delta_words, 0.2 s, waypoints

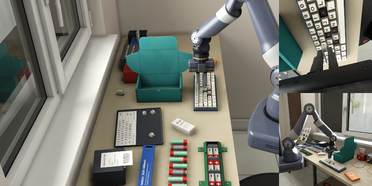R 197 986 1542, -2 98 -22, 100 1 -6, 14. Base. Camera 1057, -5 54 84, 100 9 0

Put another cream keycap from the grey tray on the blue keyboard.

R right 17 down 11 away 13 cw 2 close 2 B500500500
